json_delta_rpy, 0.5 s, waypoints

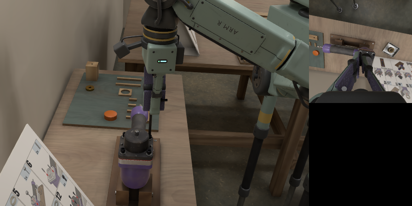R 649 146 257, 0 0 -100, 19 98 0, 4. Camera 898 758 666, -32 -79 -52, -94 34 6

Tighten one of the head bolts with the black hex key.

{"arm": {"position": {"x": 4.3, "y": 4.3, "z": -1.1}, "rotation": {"roll": 0.1, "pitch": -0.2, "yaw": -67.0}, "grip": 0.00}}
